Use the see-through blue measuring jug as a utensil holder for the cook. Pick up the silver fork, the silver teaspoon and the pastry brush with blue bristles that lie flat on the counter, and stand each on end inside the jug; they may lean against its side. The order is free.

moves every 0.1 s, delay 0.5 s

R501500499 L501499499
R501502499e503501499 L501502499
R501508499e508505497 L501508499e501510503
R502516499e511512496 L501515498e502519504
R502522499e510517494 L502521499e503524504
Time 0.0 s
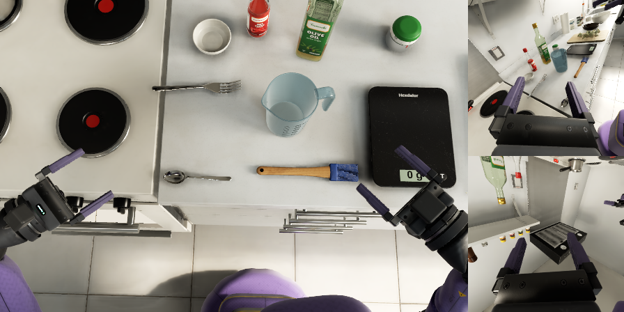C575 R552659289433507574429520433068e587704227 L448668289581507558551542425068e430688215

R501526499e508519491 L502526499e503525503
R501523499e510517493 L501523499e502523502
R502521499e515512494 L501520498e501522503
R502521500e514512495 L501519498e501521503
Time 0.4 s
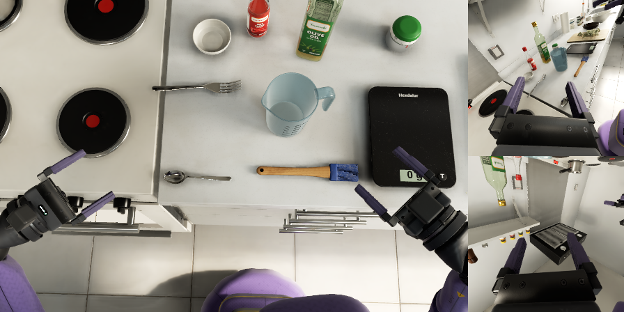C575 R552663289433508574429520433068e590707225 L447672289581507558551542425068e431692216

R501521500499500500500e507515499 L501518499e500521503
R501521501e503518502 L501518499e500520503
R501521501499500500500e501519503 L501517499e500520503
R501516500e502518506 L501513498e499519503
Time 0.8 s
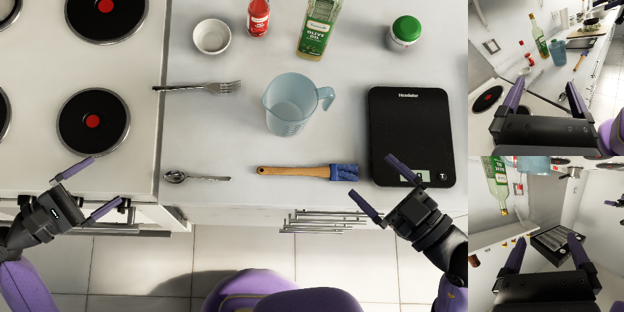C575 R552674289433508574429520433068e595714221 L448683290581507558551542425068e432703216

R501507499e503510507 Le499512503
hold
hold
hold
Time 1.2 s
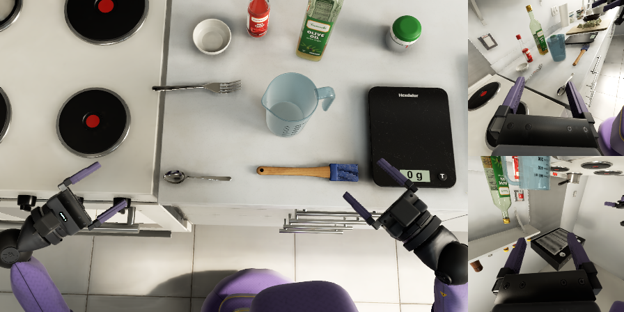C575 R552684290433509574429519433068e597722221 L448691290581507558551542425068e433712217

hold
R494506508497495498464
R486512516493490495500
R477517519491488491500
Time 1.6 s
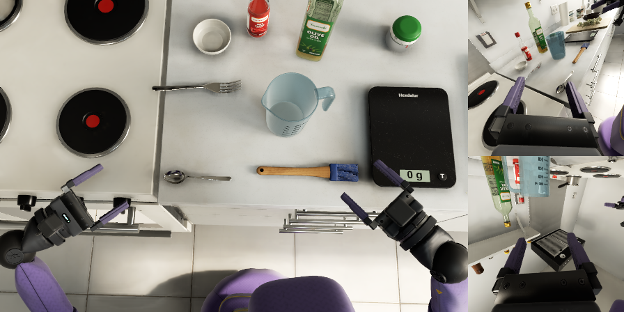C575 R552686290433509574429519433068e598725222 L448693289581507558551542425068e432715218

R469520517490486487500
R463521513489486485500
R459521509489486485500
R455522506490486485500e473490541
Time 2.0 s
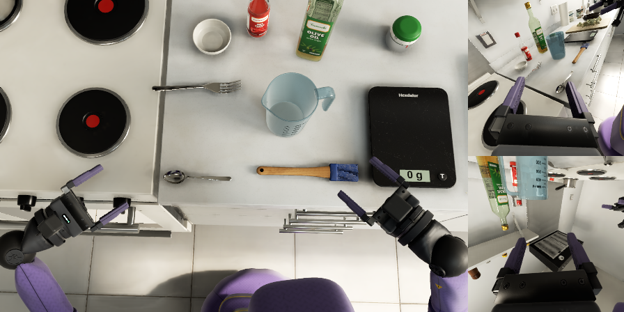C575 R549688294428515568434518427067e599722227 L448693289581507558551542425068e432715218

R453522503491486485500e466490538
R452521500491487485500e463488534
R452520498491487485500
R453520496492487486500
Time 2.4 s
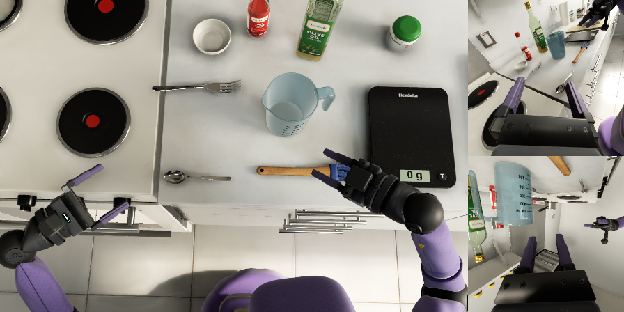C575 R533698301422540548455516412032e595716245 L448693289581507558551542425068e432715218

R455520494493488487500
R462520493493490487500
R471520493494492488500
R480518494495493491500
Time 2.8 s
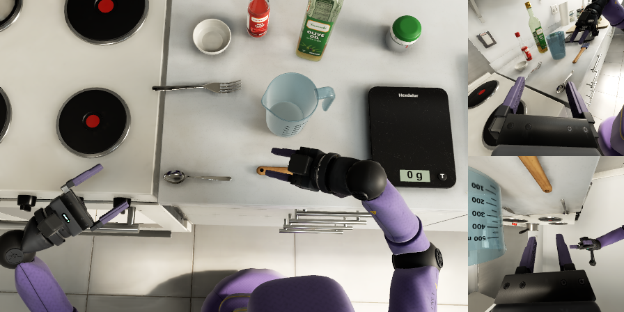C575 R512708303426562525477511403032e580711260 L447693289581507558551542425068e433715217

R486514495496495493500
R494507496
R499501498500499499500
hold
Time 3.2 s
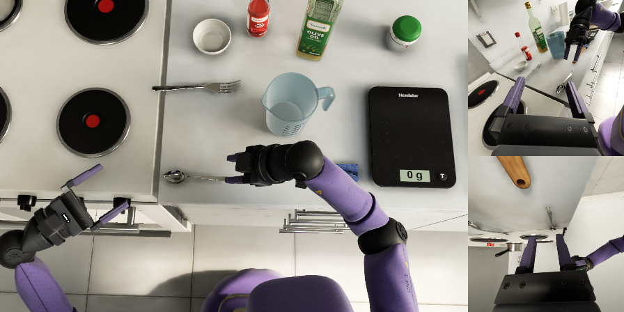C575 R496716301436576508493504400032e567706266 L447693289581507558551542425068e433715217

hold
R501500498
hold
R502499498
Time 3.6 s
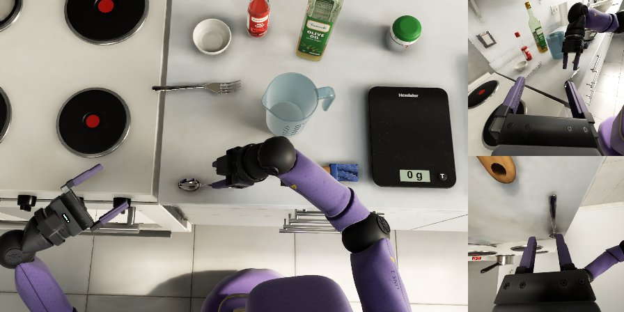C575 R490721300442582500499500400032e559704268 L448693289581507558551542425068e433715217

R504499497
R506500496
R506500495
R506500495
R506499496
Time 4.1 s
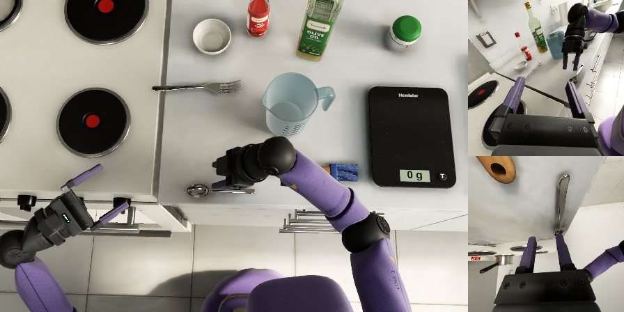C575 R490721300442582500499500400032e559704268 L448693289581507558551542425068e433715217

R506499496
R506500496
R506500495
R505500495
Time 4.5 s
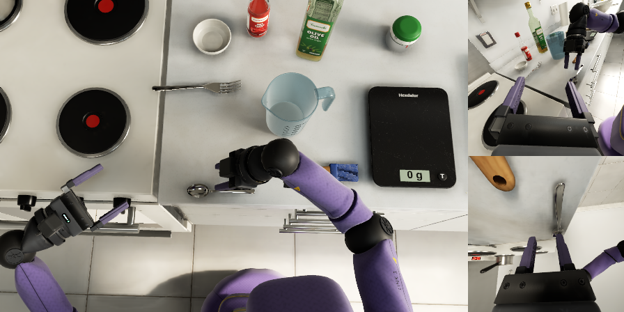C575 R492721298442581500499500400032e561705267 L448693289581507558551542425068e433715217

R505500496
R506501496
R506501496
R506500495
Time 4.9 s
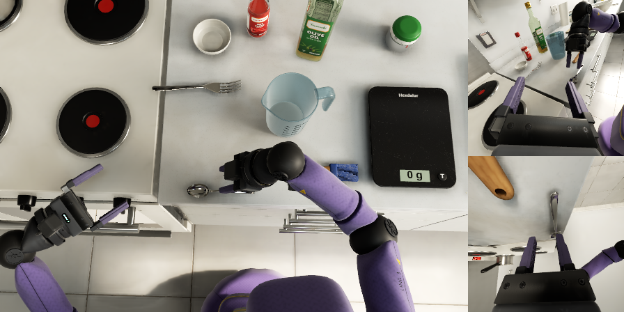C575 R494721297442581500499500400032e564706266 L448693289581507558551542425068e433715217

R506500495
R505500496
R505501496
R506501496
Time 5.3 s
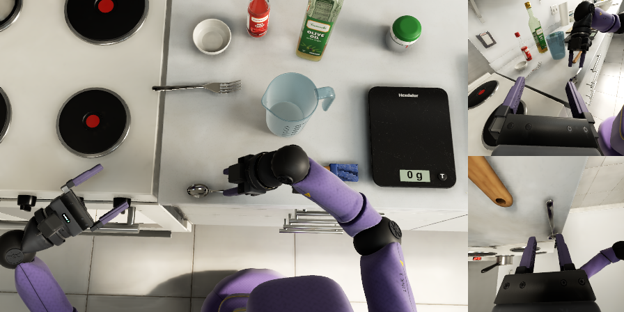C575 R496722296442581500499500400032e566707266 L448693289581507558551542425068e433715217

R506500496
R504502496
R503503497
R504504498
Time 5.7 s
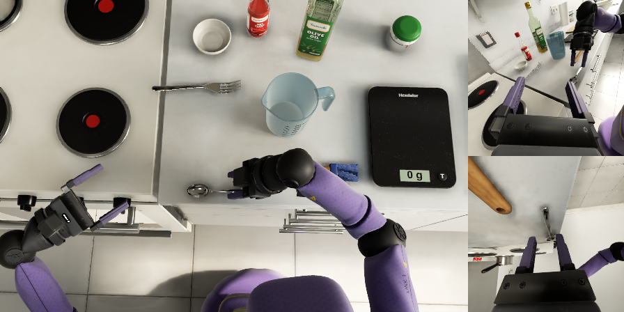C575 R498722294442582500499500400032e568708265 L448693289581507558551542425068e433715217

R503504498
R502505498
R501505498e497505498
R501505498
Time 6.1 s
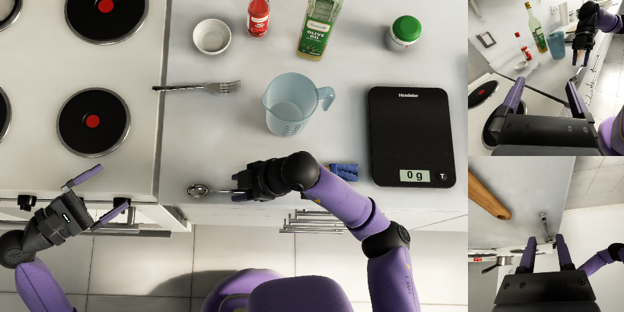C575 R500723293442581500499500400032e569709264 L448693289581507558551542425068e433715217

R501505499
R501505499
R501505499
R501499499
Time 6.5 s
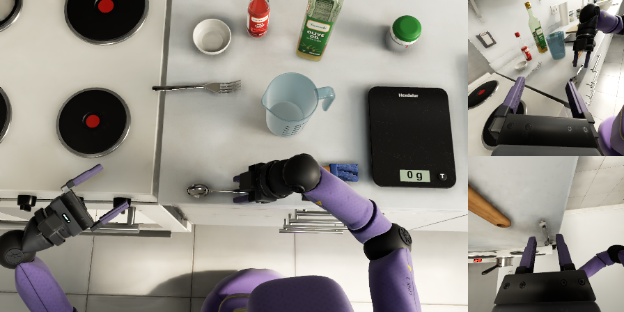C575 R501725293442582500499500400032e570711263 L448693289581507558551542425068e433715217

hold
hold
hold
hold
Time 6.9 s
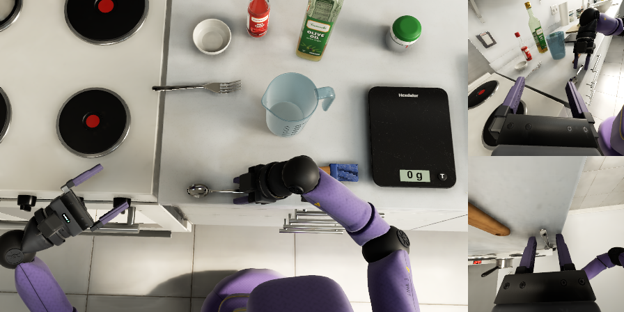C575 R501727293442581500499500400032e570712262 L448693289581507558551542425068e432715217

hold
R501499498500500500468
hold
hold
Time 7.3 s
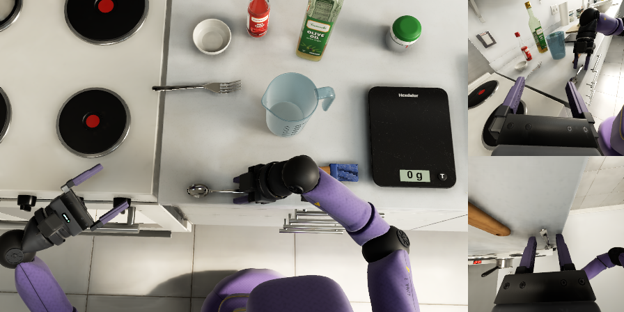C575 R501727293442582500499500400032e570711262 L448693289581507558551542425068e432715217

R501500499
hold
hold
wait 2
R504490501505497498500
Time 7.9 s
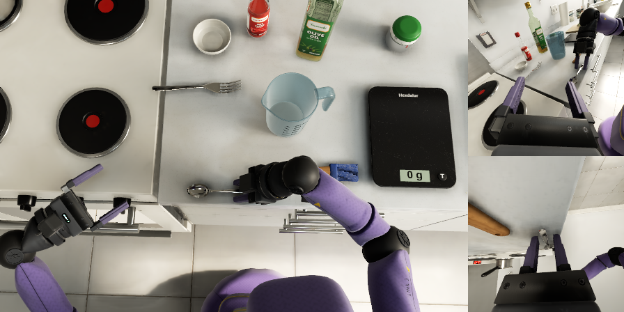C575 R501727293442582500499500400009e570711262 L448693289581507558551542425068e432715217

R507479505510493496500
R512470512516491494500
R518464518520489492500
R523461524522488491500
R526460530524488490500
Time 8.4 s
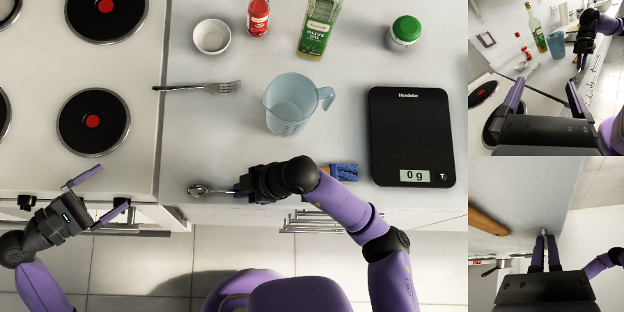C575 R501726293443582501501503400007e570710263 L448693289581507558551542425068e432715217

R527460531525488489500
R527460531524488488500
R527459530524489488500
R527459529524489488500
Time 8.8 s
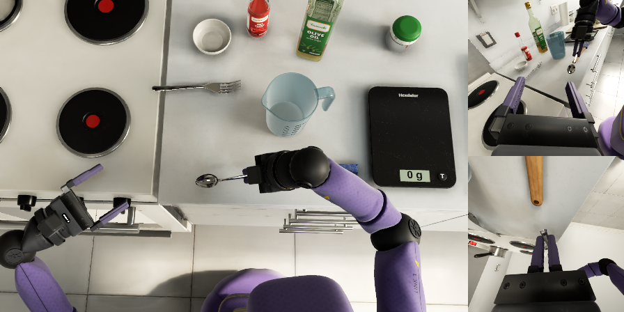C575 R509711301451586517519529406007e573699268 L448693289581507558551542425068e433715217

R528460529523489486500
R527463528522489485500
R524470525521489486500
R520478521518490486500
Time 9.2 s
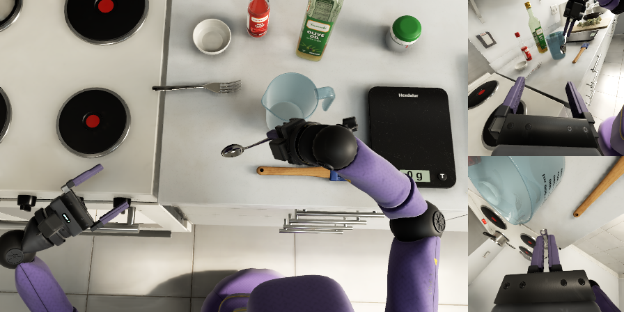C575 R520693316462583540542555428007e577685271 L448693289581507558551542425068e433715217

R514487516514491487500
R507495510510492489500
R503499505506496494500
R502500500
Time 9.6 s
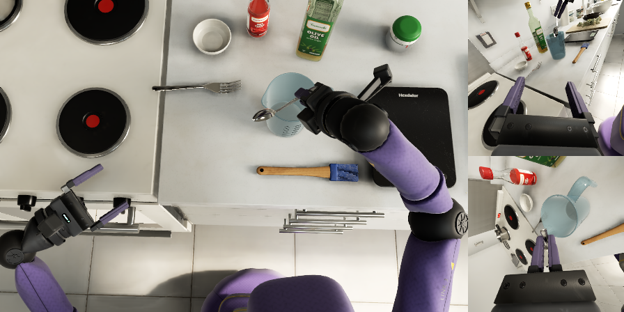C575 R531677328470574560565562457007e581675270 L448693289581507558551542425068e433715217

hold
hold
hold
hold
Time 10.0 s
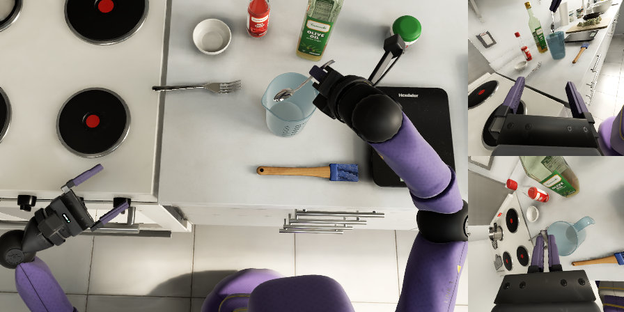C575 R535674334474568569579556474007e581673269 L448693289581507558551542425068e432715217

R501499498
R502499497
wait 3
R499504502503495495500
R497510505507491489500
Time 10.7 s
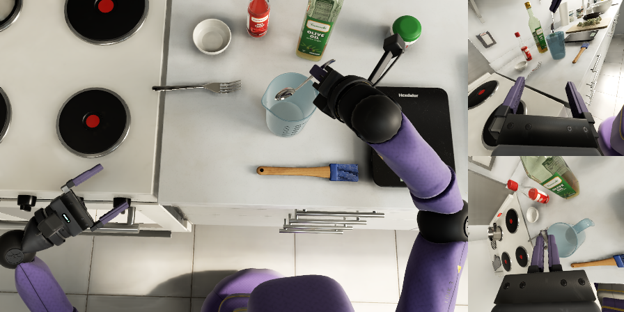C575 R535674334474568569579556474007e582673269 L448693289581507558551542425068e432715217

R494517505508489486500
R491523503507487485500
R489526502506486484500e493514503
R489527501505487484500
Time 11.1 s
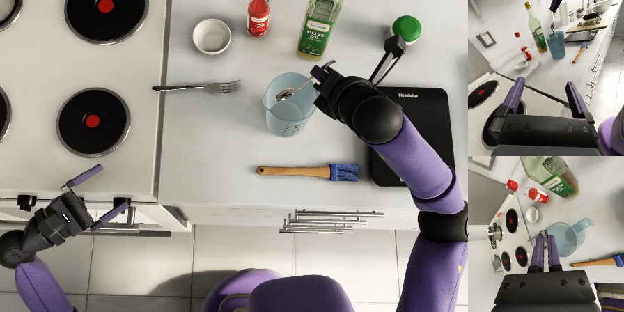C575 R535675334474567569581554478007e582674269 L448693289581507558551542425068e432715217

R490527501505487485500
R491526501506487485500
R493524500505488486500
R496520500504490488500
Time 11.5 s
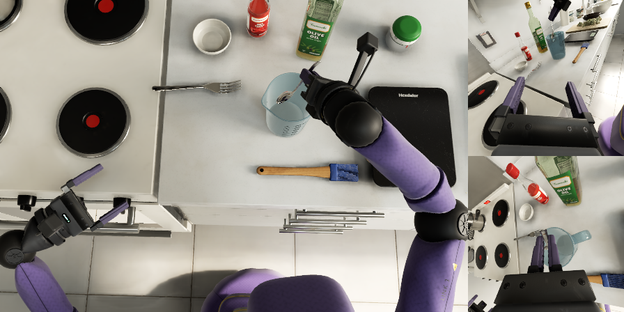C575 R531685337476565572594535500007e581678270 L448693289581507558551542425068e432716217

R498515501503493491500
R499510500502495493516
R500505499
hold
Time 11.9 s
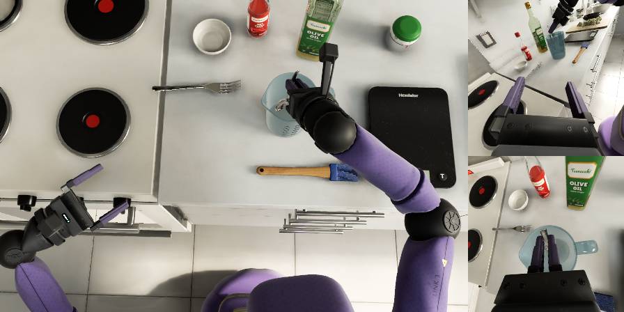C575 R526697338477565572597512520007e580683270 L448693289581507558551542425068e432716217

hold
hold
hold
R502494495 L504504511497497503500
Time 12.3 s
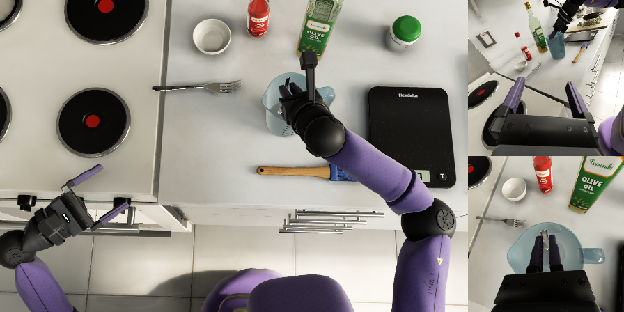C575 R525702339478565573596501528022e579684270 L448693289581507558551542425068e432716217

R504489491 L507510525493494507500
R508486488 L510514534490492509500
R510484486 L513517540488490510500
R514482484 L515518543487489510500
R518481482 L515517544486488509500
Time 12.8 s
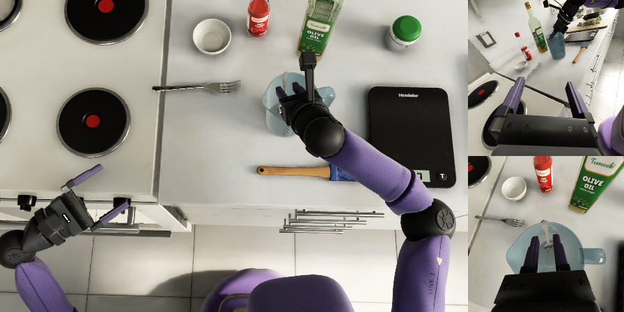C575 R525701338478565573596501528023e579684270 L448694292580509560551541425068e432715218

R523481480 L515517544486487508500
R527481479 L517516543485486507500e514492544
R532482479 L520514543484486505500
R537484479 L523512543484486503500
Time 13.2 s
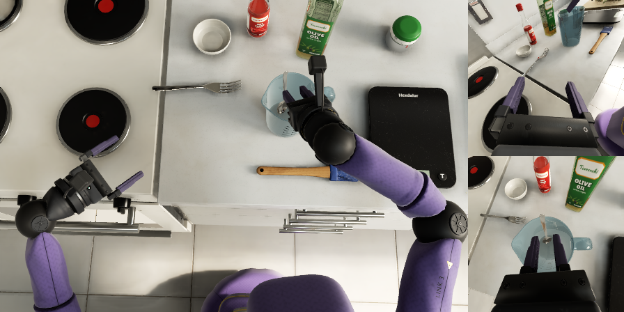C575 R530694332478565573596501528023e585681268 L453701309569531566556535425068e428707226

R539485479 L525511539484485501500
R540486480 L525510534483485500500
R540489481 L522513526484488500500
R538491483 L518517517486490500500
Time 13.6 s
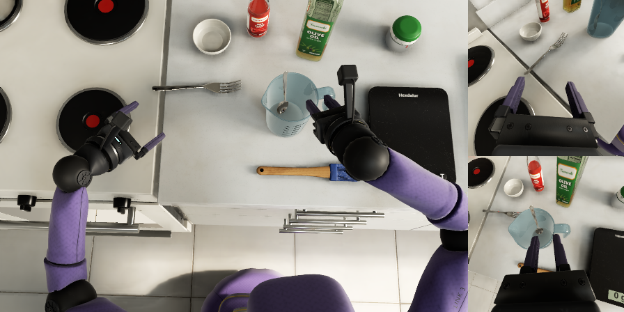C575 R541686324478565573596501528023e595678262 L461709330552553567567523430068e433702244

R533492485 L513517510489492500500
R527494488 L508514505492494501500
R516497493500500500500 L504508501496497501500
R505499497 L502502499499499500500
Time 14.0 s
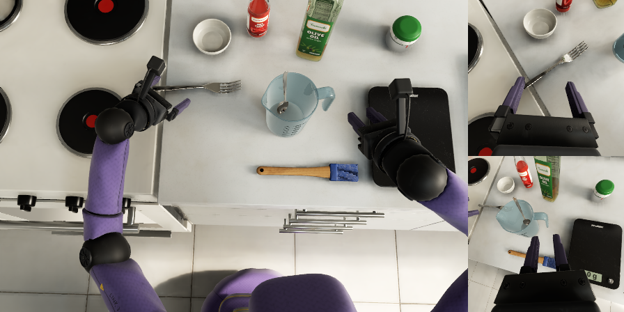C575 R556681317478565573596501528023e605676254 L470714344540567562579509439068e444699259

hold
hold
hold
hold
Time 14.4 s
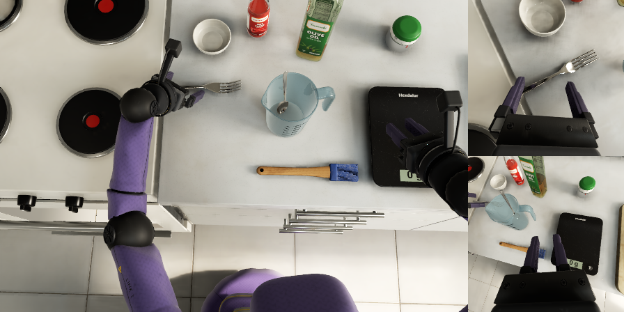C575 R570678311478565573596501528023e614676242 L475721349534577555585500447068e455696267

R499499498 L500498497
R498499499 L499498496
hold
L500499497
R500499498
hold
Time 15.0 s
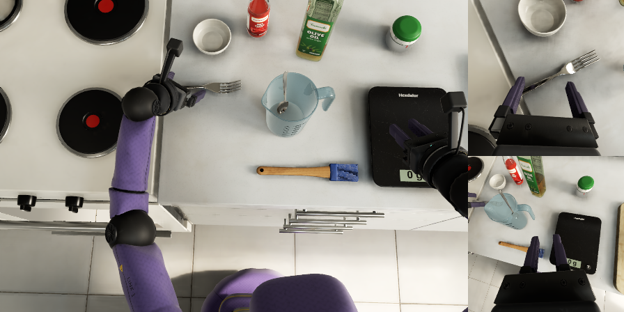C575 R570678311478565573596501528023e614676242 L475721349534577555585500447068e455696268

L500501499
L502507501
L503511503
L502511502
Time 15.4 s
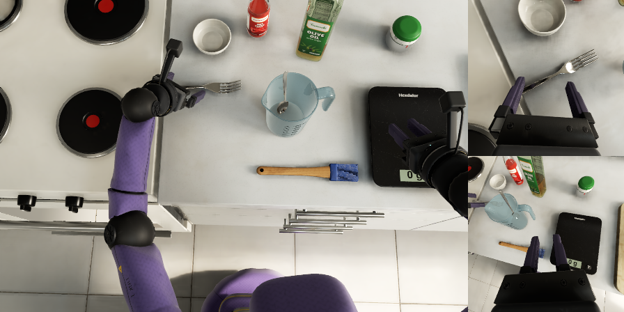C575 R569678311478565573596501528023e613676242 L475721349534577555585500447068e454696267

L501509500
L501506498
L500502496500501500493
L497500492499504500500
L495499487499507501483
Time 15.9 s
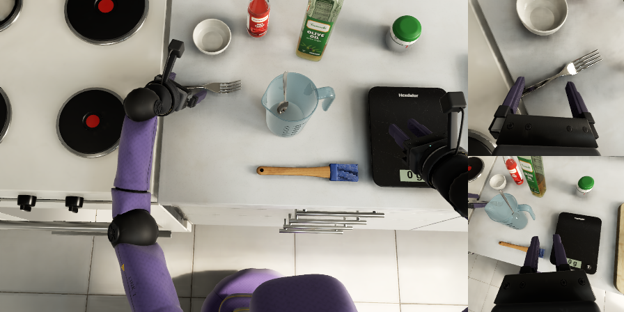C575 R569678311478565573596501528023e614676242 L476724350534577555585500447068e457696268

R499499499 L494499484499509501500
L494499483498511501488
L496500482497512502500
L497500482498512502489
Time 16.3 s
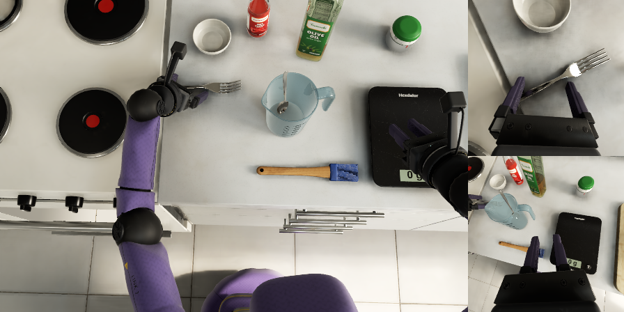C575 R570678311478565573596501528023e614676242 L476727350535577554584500446068e457697268

L499499483498512502500
L500499485498511502493
L501499488498509501500
L501499491499506501500
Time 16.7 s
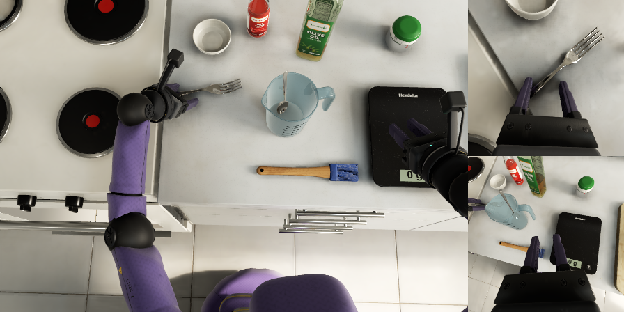C575 R569678311478565573596501528023e613676242 L473727344541579546575500434040e453698266

hold
L500499497500501500500
hold
hold
